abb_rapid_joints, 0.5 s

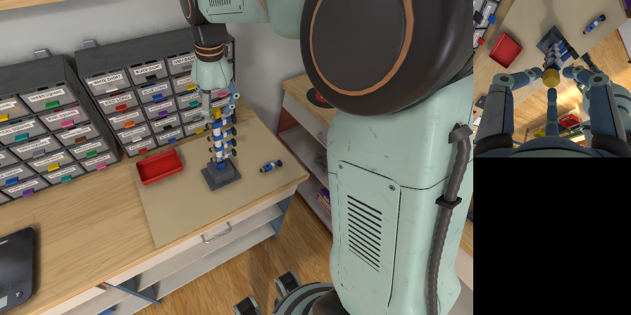R joints -1 11 88 0 71 164, 475 8 306, 1 0 -100, -96 -29 -1, 39, tips 0 -27 146, 24 14 147, -24 14 146. Torso joints 232. Base. Head -28 52. Camera 41 175 693, 55 -29 -78, -47 -88 0
MoveAbsJ [-1.1,11.1,87.7,-0.3,71.0,164.4], vmax, fine, tool0;
g_MoveTo 39.0;
Set_thumb [0.0,-27.2,146.4];
Set_index [24.3,13.8,146.5];
Set_middle [-23.7,13.7,146.4];
Set_torso [231.7];
Set_base [0.0,0.0,0.0];
Set_head [-27.9,51.6];

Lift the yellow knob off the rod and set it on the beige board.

MoveAbsJ [-1.1,11.1,87.7,-0.3,71.0,167.6], vmax, fine, tool0;
g_MoveTo 30.6;
Set_thumb [0.0,-23.2,146.3];
Set_index [20.3,11.8,146.5];
Set_middle [-19.7,11.7,146.4];
Set_base [-0.1,-0.2,0.0];
